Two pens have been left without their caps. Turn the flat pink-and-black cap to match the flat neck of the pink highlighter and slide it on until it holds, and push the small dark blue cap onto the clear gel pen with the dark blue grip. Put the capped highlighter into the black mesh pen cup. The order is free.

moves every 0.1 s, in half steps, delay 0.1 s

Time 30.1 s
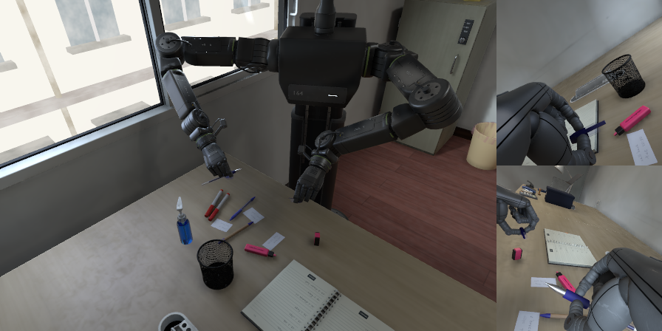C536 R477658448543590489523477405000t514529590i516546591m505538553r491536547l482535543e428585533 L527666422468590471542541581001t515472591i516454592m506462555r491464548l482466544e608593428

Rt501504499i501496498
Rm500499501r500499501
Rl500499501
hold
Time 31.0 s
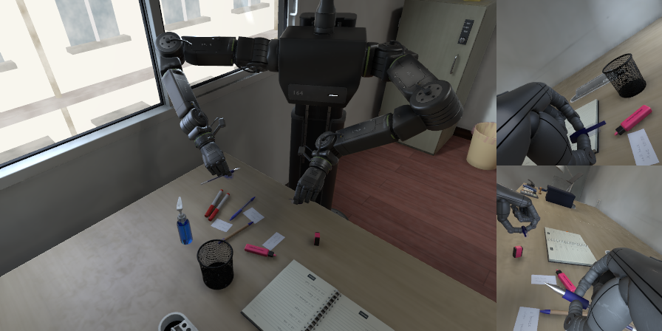C536 R477658449542590489524478405000t514529590i516546592m505537554r491535548l481534544e428585533 L527666422468590471542541581001t515472591i516454592m506462555r491464548l482466544e608593428

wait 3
R501496501
R499496501500502500500
R496494502
R492494500500504500500
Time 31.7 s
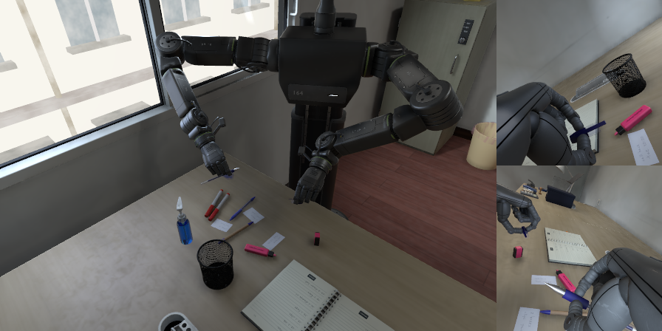C536 R477658449542590489523478405000t514529590i516546592m505537554r491535548l481534544e428585533 L527666422468590471542541581001t515472591i516454592m506462555r491464548l482466544e608593428

R487490502500506500500e503490500
R482488499500508500500e502482504
R476486499500510500500e503476503
R470484499500512500500e503478508
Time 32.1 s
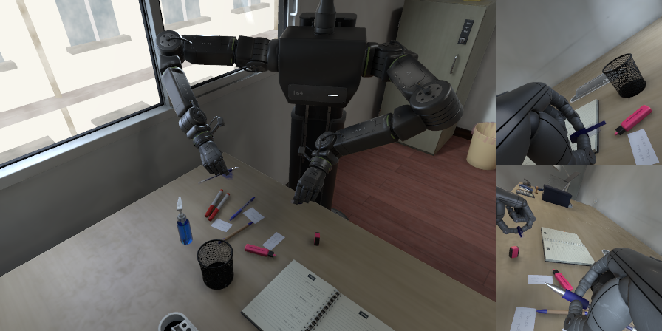C536 R475657449542590488521478405000t514529590i516546592m505537554r491535548l481534544e428583534 L527666422468590471542541581001t515472591i516454592m506462555r491464548l482466544e608593428

R465484500500514500500e503474511
R458482501500516500500e505474513
R453482500500520500500e505472513
R450484500501522501500e505474513
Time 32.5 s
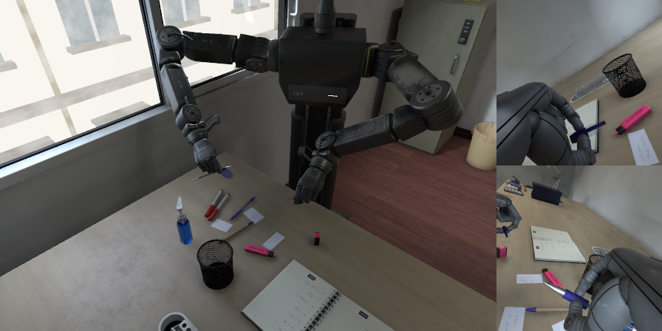C536 R469654448542590485513478403000t514529590i516546592m505537554r491535548l481534544e429579536 L527666422468590471542541581001t515472591i516454592m506462555r491464548l482466544e608593428

R450488500501524501500e505478513
R455492501501522501500e503484514
R465498502500520500500e503490506
R476500502499516501500e502496504
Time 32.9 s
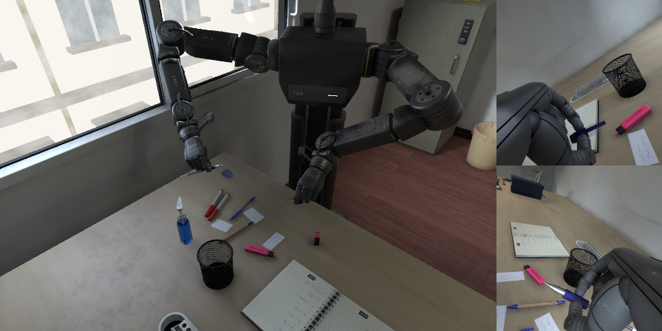C536 R461653448540590480501478402000t514529590i516546592m505537554r491535548l481534544e429576538 L527666422468590471542541581001t515472591i516454592m506462555r491464548l482466544e608593428

R484504502499512501500e500500503
R492504503500510503500e499504504
R496504502e499506501
R500502503500504500500e499506501
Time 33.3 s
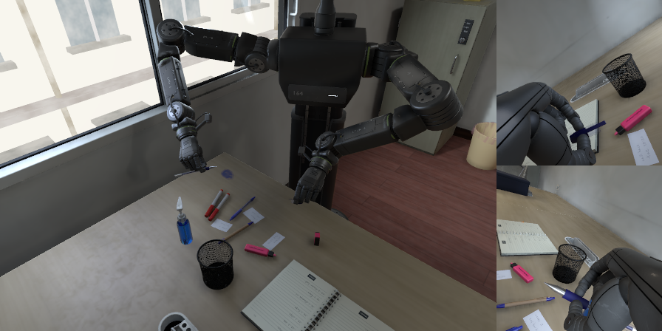C536 R458653448538590477494478403000t514529590i516546592m505537554r491535548l481534544e429576539 L527666422468590471542541581001t515472591i516454592m506462555r491464548l482466544e608593428

R500502503500504500500e497506500
R497502503500504500500e499534521
R500504503
R507508504
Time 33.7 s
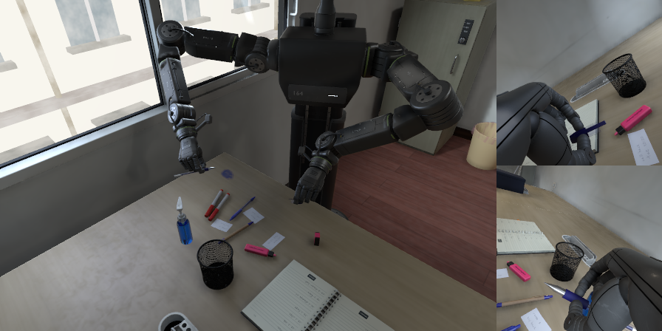C536 R457654447537590476492478403000t514529590i516546592m505537554r491535548l481534544e429579541 L527666422468590471542541581001t515472591i516454592m506462555r491464548l482466544e608593428

R511510502e498578537 Le499500499
R510506501500500500500e500576535 Le499500499
R511504500e499564527
R511504502m500500501
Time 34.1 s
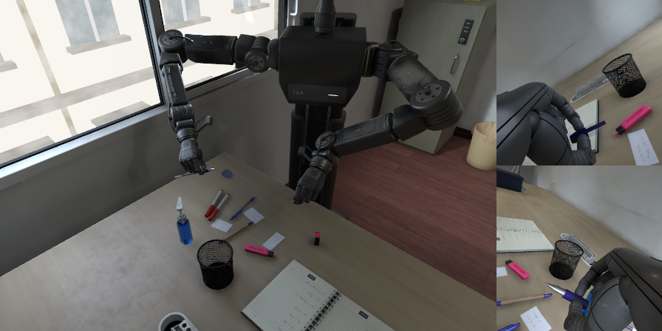C536 R458655447537590476491478403000t514529590i516546592m505537554r491535548l481534544e429589546 L527666421468590471542541581001t515472591i516454592m506462555r491464548l482466544e608593428

R510504501i500497499
R500498503
R501498501t501504498
Ri501496498
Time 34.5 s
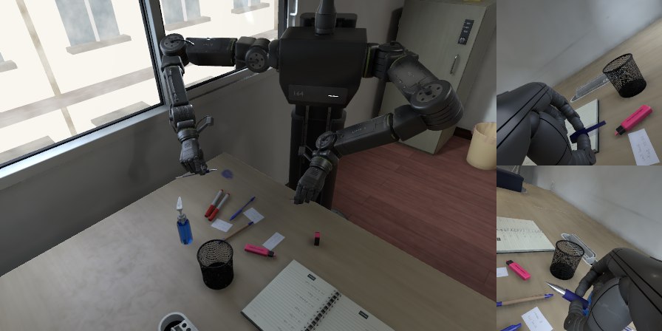C536 R458656447537590476492478403000t514529590i515546592m505537555r491535548l481534544e429590546 L527666422468590471542541581001t515472591i516454592m506462555r491464548l482466544e608593428

hold
hold
Le513516501
L500500503e541556506
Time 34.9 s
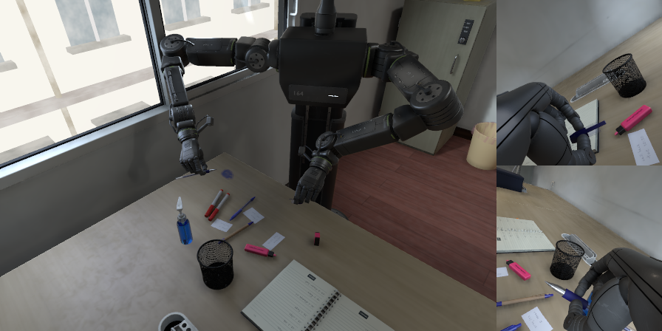C536 R458656447537590477492478403000t515529590i516546592m505537555r491535548l481534544e429590546 L527666422468590471542541581001t515472591i516454592m506462555r491464548l482466544e608593428

Le567592514
R500498503 Lt500495497e577618526
Lt501494497e575628537
Lt501493497i501505497m500500499e567630549
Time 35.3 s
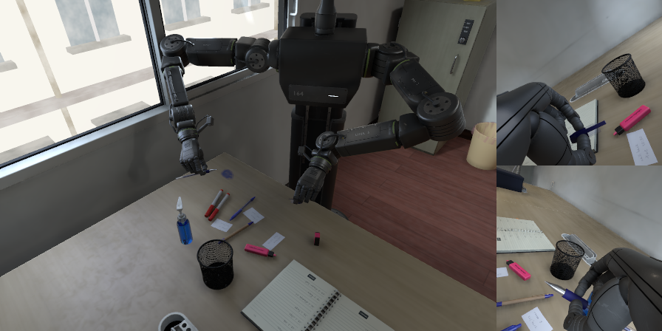C536 R458655447537590477492478403000t515529590i516546592m505537555r491535548l481534544e429590546 L527666422468591472542540581001t515472590i516454592m506462555r491464548l482466544e618609431

Lt501493497i501506497r500500499e555628558
Lt501492496i501507496m500500498l500499499e544626567
Lt501491496i501508496e533624575
Li501509495e522622584
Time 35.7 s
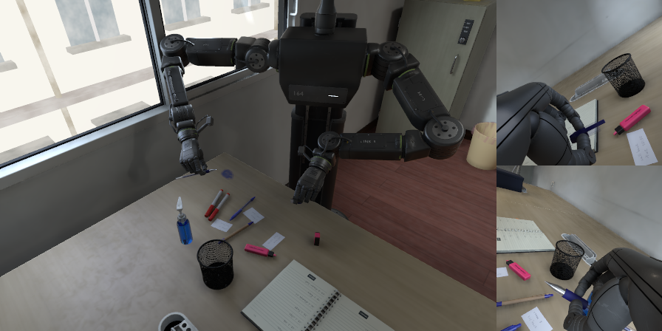C536 R458655447537590477492478403000t515529590i516546592m505537555r491535548l481534544e429590546 L527666422468591472542540581001t516471590i516454592m506462554r491464548l482465543e624624437

Le511618593
Le499614600
L501498501r500499499e488608606
Le479596604
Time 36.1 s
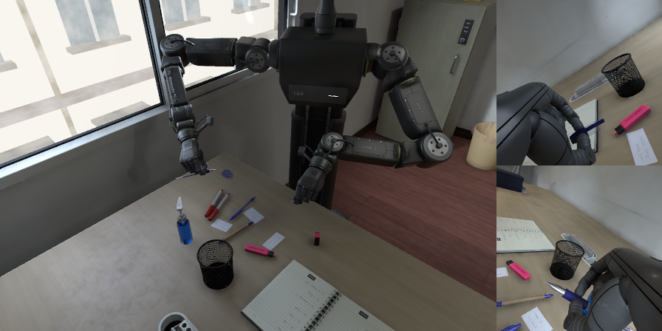C536 R458655447537590477492478403000t515529590i516546592m505537555r491535548l481534544e429590546 L527666422468591472542540581000t516471590i515454592m506462553r491464547l482465543e627642450

L503500500e481566578
Le487536546
hold
Lt500494497i501506497
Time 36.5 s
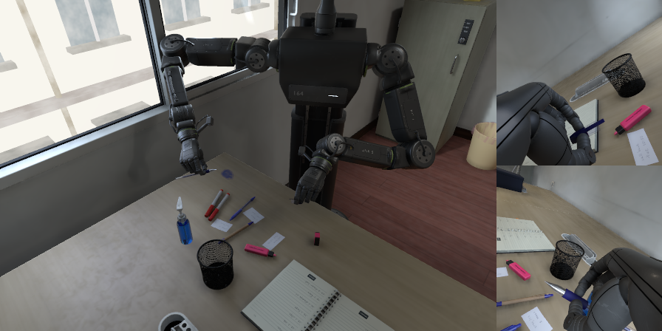C536 R458655447537590477492478403000t515529590i516546592m505537555r491535548l481534544e429590546 L527666421468590472542540581000t516471590i516454592m506462553r491463547l482465543e624655464

L500498503t500496498i501504498
Lm500500501r500501501l500501501
hold
R514504500499502499500 L500498503497500500500
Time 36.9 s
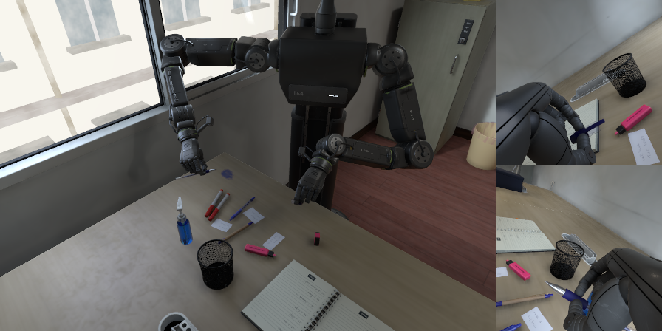C536 R458656447537590477492478403000t515529590i516546592m505537555r491535548l481534544e429590546 L527666421468590471542541581001t515471591i516454592m506462553r491464547l481465543e624655465

R532512492498504496500 L500500503494500500500
R560524480498510493500 L499502504490498499500
R584534469497514492500 L499502501483496498500
R601540460497518489500 L499504501480496498500
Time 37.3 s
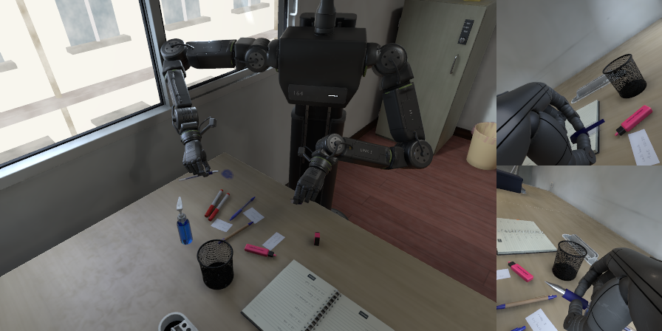C536 R462657446538589476490478403000t515529590i516546592m505537555r491535548l481534544e429596547 L527666422468590469542542580001t515471590i516454592m506462554r491464548l481466544e624655465

R609542454495520487500 L499504501479496496500
R612544454495520487500 L497504503479496496500
R615544454495518487500i501495497 L497504503477496498500
R616546455497518489500t501505498i501494496m500500499 L499504501477496498500
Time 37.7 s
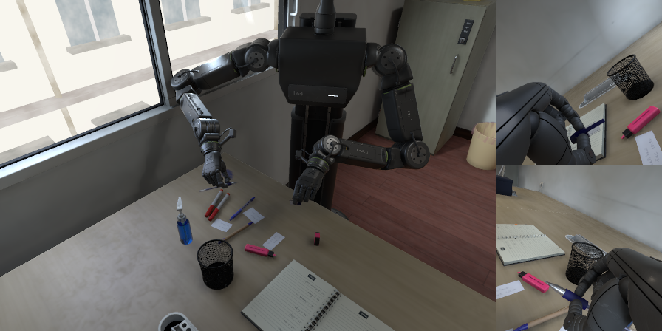C536 R478664439541586470479477405000t515529590i516546592m505537555r491535548l481534544e436625544 L526667421471586459541550576001t515471590i516454592m506462554r491464548l481466544e623657467

R616546455497518489500t501506498l501501499 L499504501477496498500
R611542458497518489500t501507497i501493496r500501499 L497504503480498498500
R601538463495516490500i501492495m500501499l500501499 L497502503482498499500
R584530469497514492500t501508496 L499502504484498499500
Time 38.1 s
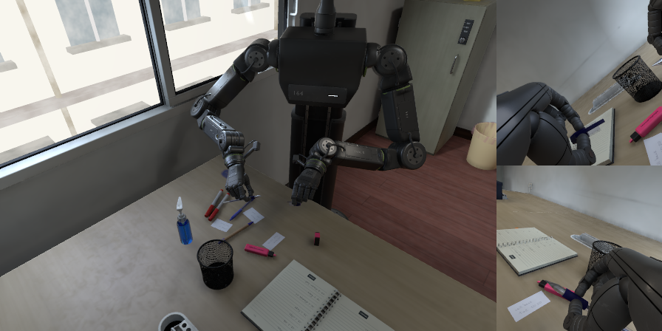C536 R495671432544583465469478408000t515529590i516546592m505537554r491536548l482535543e452648538 L526667421473581448540558571001t515471590i516454592m506462554r491464548l481466544e622659470

R566524477497510494500t501506497i501494496 L500502503487498499500
R545516485498506496500t501503499i501496498 L500502503
Rr500500501l501499501
R511502497499502499500m500499501r500499501
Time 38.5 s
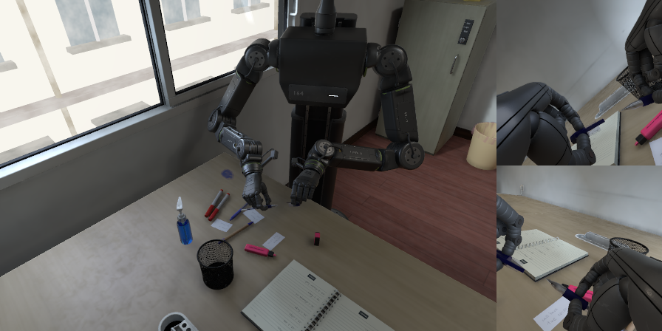C536 R507676427545580461462478410000t515529590i516546592m505538553r491536547l481535543e466658534 L526668421474577442540563566001t515471590i516454592m506462554r491464548l481466544e621659471

R503500500t500504498
hold
hold
hold
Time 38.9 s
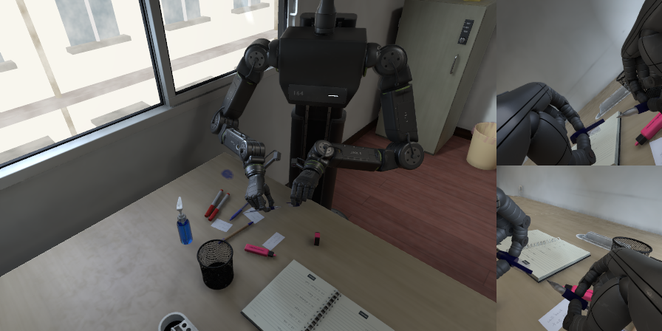C536 R508676426545580460461477411000t515529590i516546592m505537554r492535548l482534544e468659534 L526668421474577442540563566001t515471590i516454592m506462554r491464548l481466544e621660472

hold
R499500501
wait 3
L494500503497500492500
L489502503495502485500
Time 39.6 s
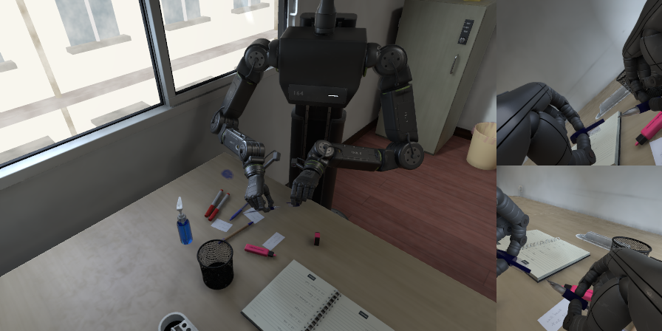C536 R508676426545580460461477411000t515529590i516546592m505537554r492535548l482534544e468659534 L526668421474577442540563566001t515471590i516454592m506462554r491464548l481466544e621660471

L482502505494504478500
L482502505495504476500
L480502506e475496482
L485504505
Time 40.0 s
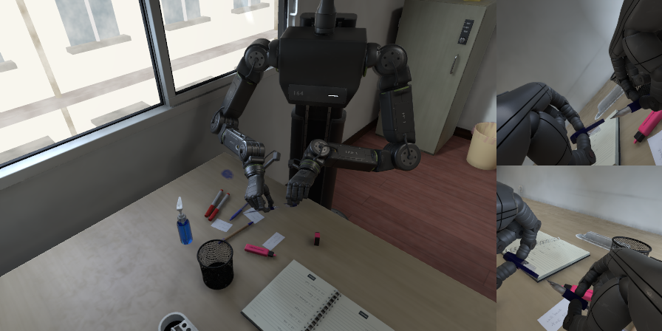C536 R507676426545580460461477411000t515529590i516546592m505537554r492535548l482534544e468659534 L523668421482578440548561564001t515471590i516454592m506462554r491464548l481466544e618659470

L486504506
L489504506
L489504506
L489506506
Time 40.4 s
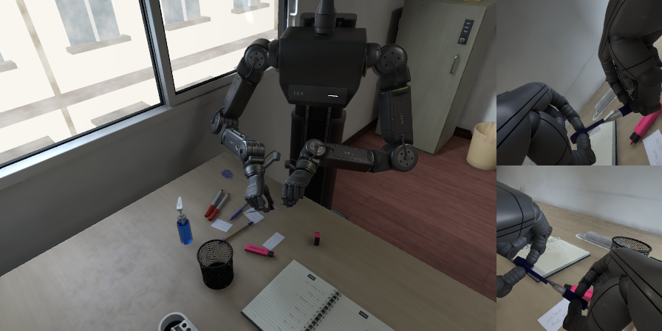C536 R508676426545580460461477411000t515529590i516546592m505537554r492535548l482534544e468659534 L521669422483578440550560563001t515471590i516454592m506462554r491464548l481466544e615659469

L486506506
L485508508
L483506506
L483508506
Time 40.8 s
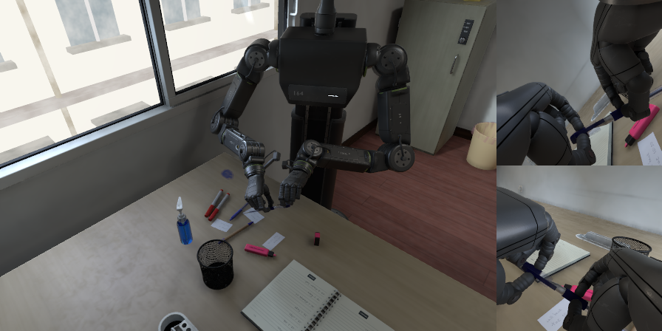C536 R507676426545580460461477411000t515529590i516546592m505537554r492535548l482534544e468659534 L518671423483578440550559563001t515471590i516454592m506462554r491464548l481466544e613660470

L486506506
L489504506
hold
hold
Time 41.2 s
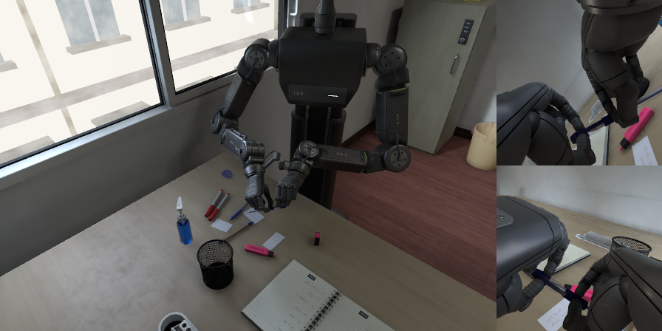C536 R507676426545580460461477411000t515529590i516546592m505537554r492535548l482534544e468659534 L516671424483578440550560563001t515471590i516454592m506462554r491464548l481466544e611660470

hold
hold
R501498501 L501498501t500498499i500503498
R501496501 L503496500t499500500i500501500
R503496503498500493500 L510490498t500501500i500499500
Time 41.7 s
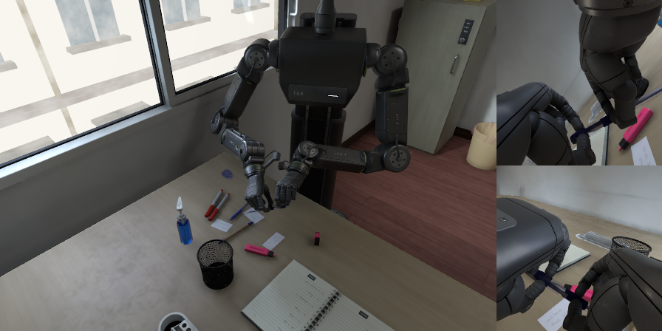C536 R507676426545580460461477411000t515529590i516546592m505537554r492535548l482534544e467659534 L516672424483578440550559563001t515472591i515454592m506462554r491464548l481466544e610661470

R506496503495502487500 L520484497t500502500i500498500
R509494505492502476500 L531474493504504498500t500502500i500497500
R513492504488504466500 L538462492508508497500t500503500i500497500
R517490505483504454500 L537450493515512495500t500503500i499494500m500501504r500500501l500500501
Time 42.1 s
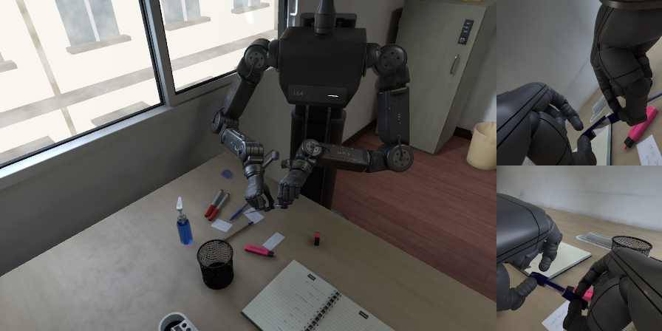C536 R508675427550575458459478412000t515529590i516546592m505537554r492535548l482534544e468660535 L519669423483579441550559563005t515474591i516451593m506462554r491464548l481466544e613660469

R519488507479506444500 L530444498522516494500t500501500i499495499m500500505r500503503l501502503
R520488508476506438500 L516444504527520492500m500500505r500501505l501501504e518464449
R520486508475506436500 L505448510528522491500m500500505
R523486508475506436500t500504498i501495497m500500501 L496454513528522491500r500500503l500500502
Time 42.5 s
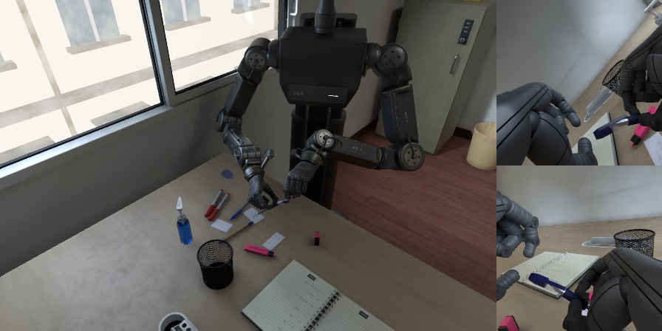C536 R512673427568553449450482415000t515529590i516546592m505537554r492535548l482534544e471661540 L523661423481585452558549565008t515475591i515446592m506463559r491466552l482467547e618656464

R524488506475506436500 L492460514529522492500r500500502
R524496506475506436500 L491470516529522492500r500500502l500500501
R524506506477506437500 L489482517529524492500l501500501
R523516505479506444500 L491496516529524492500r500500501l501500501
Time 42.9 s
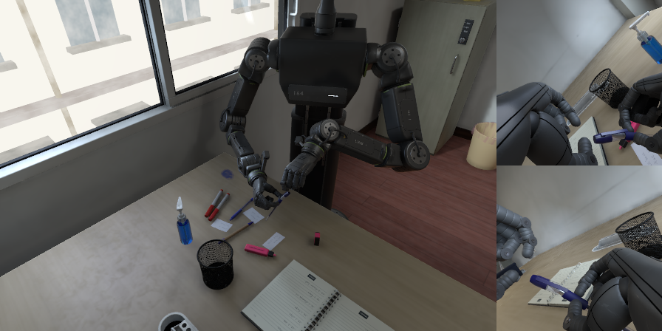C536 R516670428579519442443490418000t515528590i516545592m505537555r492535548l482534544e475662544 L522656425481593468567536564008t515475591i515446592m506463562r492466555l482467549e617651457

R520520505482504452500 L490506513529522492500l500500501
R516520504486504462500 L493510507529522492500l500500501
R513516504491502472500 L495512506528520494500e503470470
R509512503494502480500 L497510506521516495500e508468469
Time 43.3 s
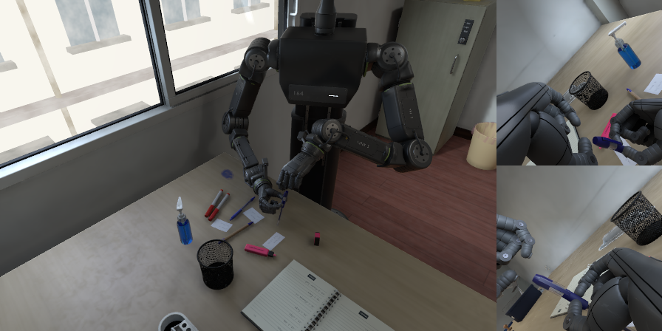C536 R519673428579491440439498421000t515528590i516545592m505537555r492535548l482534544e478664542 L520657428483598487578521559008t515475591i515446592m506463562r492466555l482467550e616647452

R506508503 Le509470473
hold
Rt499505498m500500499
Rt500506497i501494496r500501499
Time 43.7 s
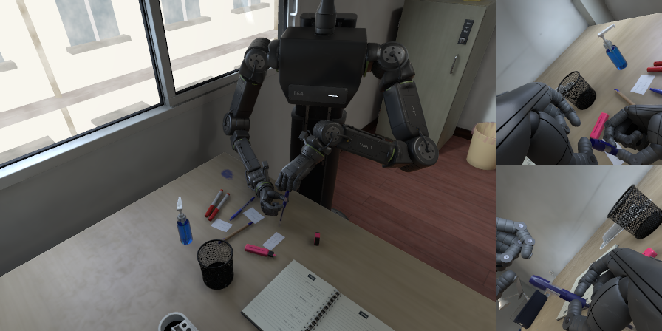C536 R520674428578486439439499421000t515528590i516545592m505537555r492535548l482534544e479664542 L520658428483598493580517557008t515475591i515446592m506463562r492466555l482467550e617643448

R501500501500500500500t500507497i501493496m500501498l500501499
Rt500508497i501492495
Rt501509496
Rt500506497i500494496r500500499 L501500501t499498500i500503500
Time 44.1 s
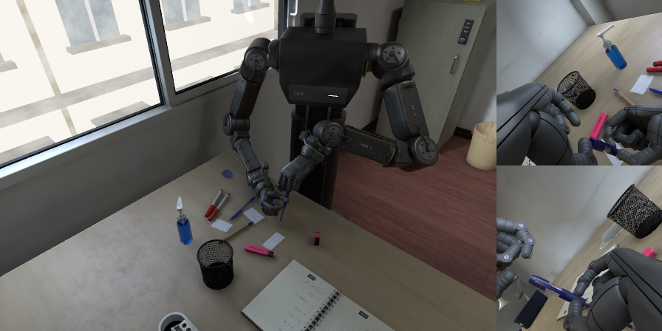C536 R520674428578486439439500421000t515529590i517545592m505538553r492536547l482535543e479664541 L520658428483598493580517557008t515475591i515446592m506463562r492466555l482467550e617643448

Rt500504499i499496498 L506504505t500495500i501505500
Rt500504498i499495497m500500501r500500501 L512508511t500496500i501505500
Rt500505498r500500501 L512510511i501505500
Rt500506497i501494496 L506510508i500505500
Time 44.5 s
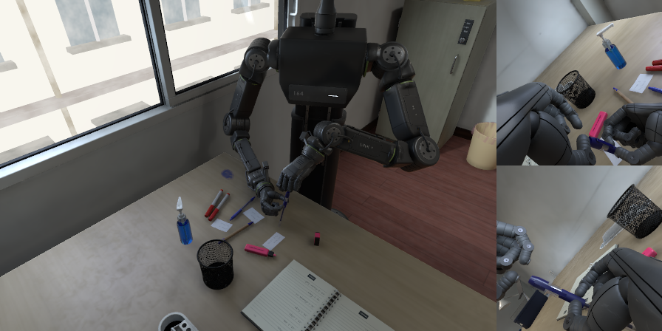C536 R520674428578486439439500421001t515528591i516546592m505538553r492536547l482535543e479664541 L521659429483598493580517557002t515472591i515450592m506463562r492466555l482467550e618643449

Rt501507497i502493496m500500499r500500499 L502508504t499498500i500505500
Rt500506497i501494496 L499508501t500497500i501505500
Rt500504498i501496497 L499510501t500496500
Rm500500501r500500501l500499501 L499512501t500496500
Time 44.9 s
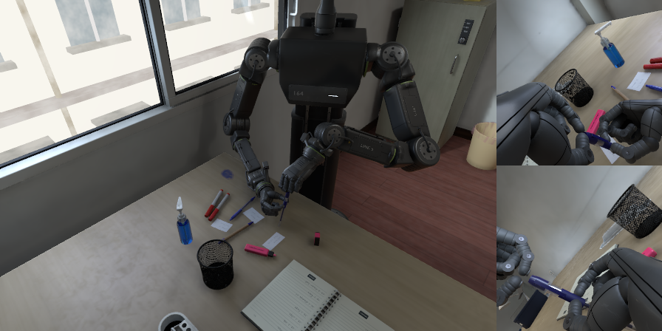C536 R520674428578486439439499421001t515528591i516546592m505538553r492536547l482535543e479664541 L521661429483598493580517557000t515469591i516457592m506463562r492466555l482467550e619644450

Rt500505498i501495497 L499514501t500496500
Rt500504499i500496498 L499516501
Rm500499501 L499518501t501493496i501507495m500500499r500500499l500500499
Rt500504498 L497520500t502487491i502514490m500500497r500500497l500500498
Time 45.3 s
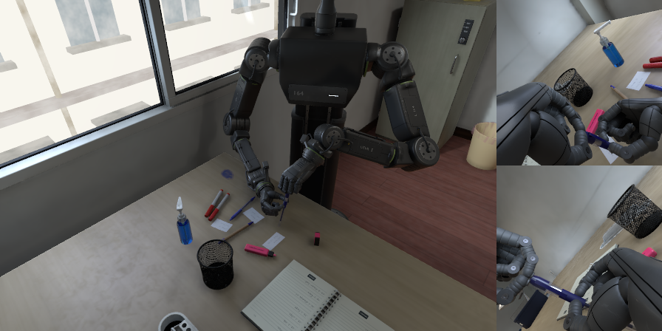C536 R520674428578486439439499421001t515529591i515546592m505538554r492536548l482534544e479664541 L521662429483598493580518557000t514466590i517457591m506463562r492466555l482467550e619645450

Ri501494497 Lt504483488i504518487l501500498
Rt501505498i502493496m500500499 Li504517488m500500497l501499498
Rt501506497i502492495m500501499r500500499l500501499 L499516501m500500497r500500498l501499498
Rt500507497 Lr500500498
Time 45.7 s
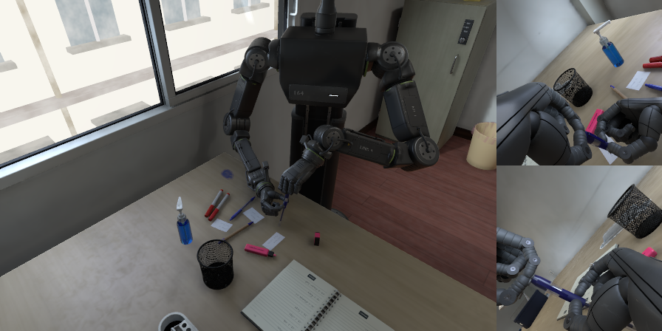C536 R520674428578486439439499421000t515529591i517546592m505537554r492536548l482534544e479664541 L521662429483598493580518557000t514466589i516458590m506463558r492466552l482467547e619645451

Rt500507496i500491494 Lm500500497r500500498l500500498
Rt500507497i500492495m500500499 Lr500500498l500500498
Rt500504498i499494496 L500514500
Rt500505497i499493495 L501510499t502489494i502509494m500500501r500500501l500500501
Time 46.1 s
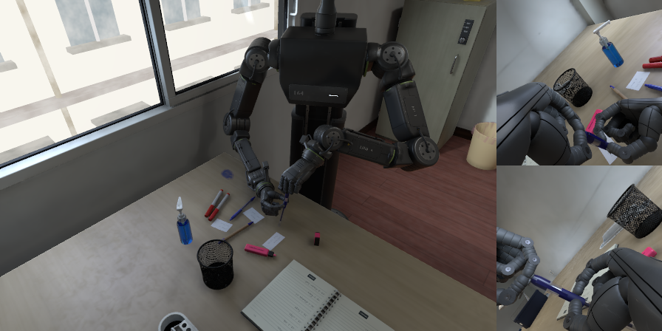C536 R520674428578486439439499421000t515529591i517546592m505538553r492536547l481535543e479664541 L521662430483598493580518557000t514466589i516458590m506463555r492466550l482466545e619645451

Rt501503499i500495497 L504502498t500502500i499495500m500501504r500500503l500501503
Rm500500501 L507488498500500497500t500512501i498484502m500500503
Rt501505498i501494496 L511474497497502497500t500514502i498483502
R499494501500496506500t500504498i500495497l501499501 L521462492493506496500t500513502i498486502m499500502r500500502l500500501
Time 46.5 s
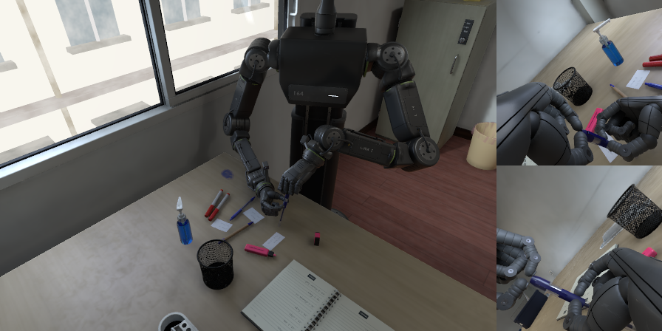C536 R520674428578486439439500421001t515529591i517546592m505538553r492536547l481535543e479664541 L521662429484598493580517557003t514472589i515449591m506463558r492466552l482467547e619645450

R496490502502494513500t500505498i500494497 L532462489489512495500t500506501i499495500m499500504l500500501
R491482497505488524500t500504498i500496497 L536478485484518493500r500500502l500500501
R486478495507484534500m500500501r500500501 L538496483481522491500r500500502l501500501
R483482492508478544500 L538512480480522489500l501500501
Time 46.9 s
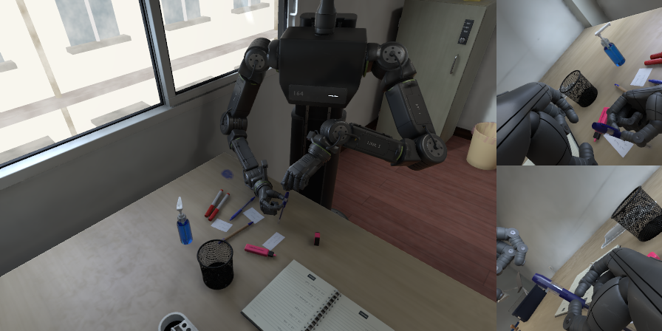C536 R519673428581493442442496419001t515528591i516546592m505538553r492536547l482534544e476663541 L526657427486598488584518551016t514481591i514440591m505463562r492466554l482467549e622642448

R481488491510474553500 L538518480477522489500l500500501
R480494489510470559500i501495497 L538520480477522489500l500500501
R477500489513470562500t501506498i501494497r500500499 L538520480477524489500
R477502489513468562500t501507497i501493496m500500499l500501499 L538522480478524488500
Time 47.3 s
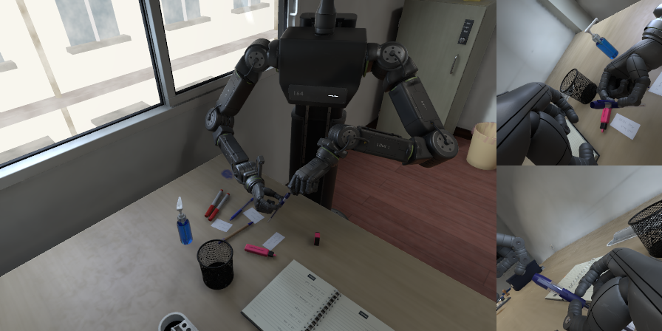C536 R517672426587519454456487411001t515529591i516546592m505538554r492536548l482534544e463657536 L531660423489597478591519538017t514481591i514440591m505463562r492466556l482467550e629639448

R477504489515470563500 L536522482478524488500
R479508491512468563500t500508496i501492495 L533524482478524488500
R479514491512470563500t501509496m500500499 L529526484479524491500
R479522491512470563500e442388404 L524530484479524491500
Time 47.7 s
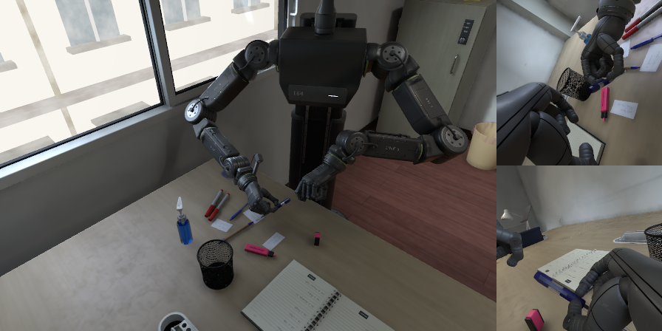C536 R513674425580554473480482404000t515529591i516546592m505538553r492536547l482535543e445639521 L537664419492594466596516521017t514481591i514440591m505463562r492466556l482467550e637635449

R480528489515470563500i502491495e459394404 L518532487479524491500
R480532489515470563500e473398403 L514536488477524489500
R483534489515470563500e489412407 L511538488477522489500
R483534489513468565500e502422411 L511538488477522489500
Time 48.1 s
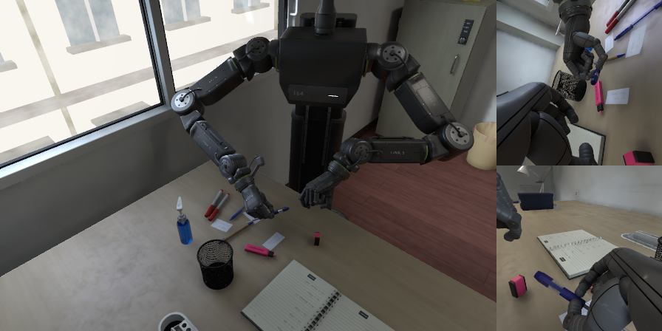C536 R510680424563577487499485401000t515529591i516546592m505538553r492536547l482535543e440627510 L539668417492590458599513509017t514481591i514440591m505463562r492466556l482467550e639634449

R484534491513468565500 L511538488477522489500
R486540492512472558500 L511538488478524488500
R490546493511476549500 L510538490480524489500
R494552497507484534500 L510534490481522491500
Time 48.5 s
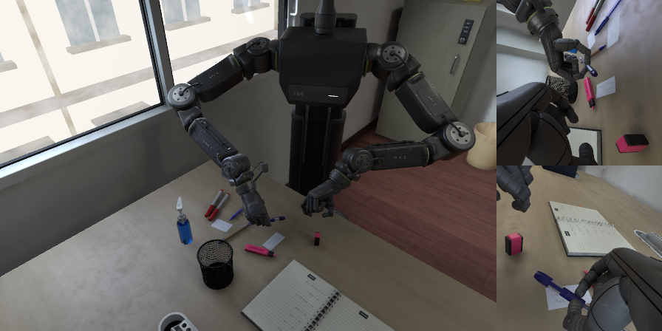C536 R506687422532595502520496402000t515529591i516546592m505538553r492536547l482535543e441616496 L541675414491584447600506493017t514481591i514440591m505463562r492466556l482467550e641633450

R497554497505490521500 L508530491483518492500
R499548501t500507496i502493496 L507524493486514492500
R501538501t499505497i501495497 L506518497489512495500
R500526503t499504498i500496498m500500501 L504512498493508496500
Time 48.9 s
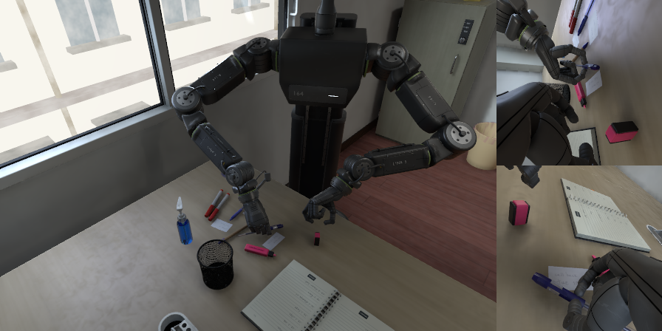C536 R505695422524597506524500403000t515529591i517546592m505538553r492536547l482535543e444617492 L542679413490580441599502485017t514481591i514440591m505463562r492466556l482467550e641633450

R501516501l500499501 L504508498496506499500
Rm500500502r500500501
Rt501505498i501496497
Ri501495497
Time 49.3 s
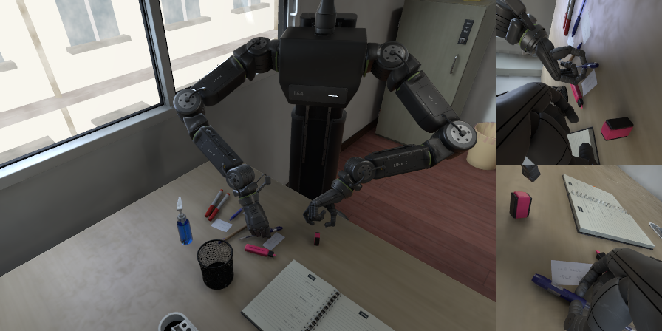C536 R505697422523597506524500403000t514529590i516546592m505538554r492536548l482534544e445619492 L543680412488579440598500482017t514481591i514440591m505463562r492466556l482467550e641632450

Rt501506497i501494497m500500499r499500499
Rt501507497l500501499
Rt501508496i501493496
Rt501507497i501494497
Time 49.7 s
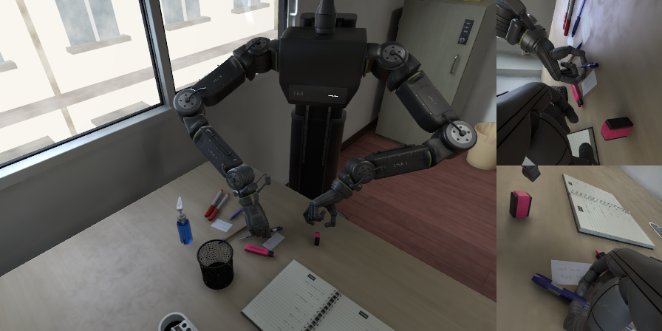C536 R505697422523597506524500403000t515528590i516545591m505538553r491536547l481535543e445619492 L543680412488579440598500481017t514481591i514440591m505463562r492466556l482467550e641632450

Rt500502499i500498499l500499500
R501500501t500499500i500501500l500499501
Rt500498500
R500498503t500498500i500502500
